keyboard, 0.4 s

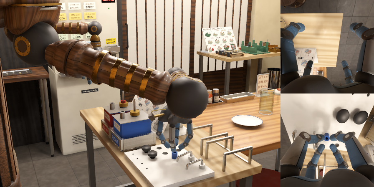R 129 580 1192, 0 100 0, 27 0 96, 30, tips 0 -25 179, 25 0 179, 0 25 179, -25 0 179. L -255 445 1819, 1 100 -1, -93 1 36, 176, tips 0 98 179, 97 0 179, 0 -98 179, -98 0 179. Base. Camera 639, -1 29 96, 100 2 0

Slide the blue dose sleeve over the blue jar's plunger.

R> d1 f29 s1
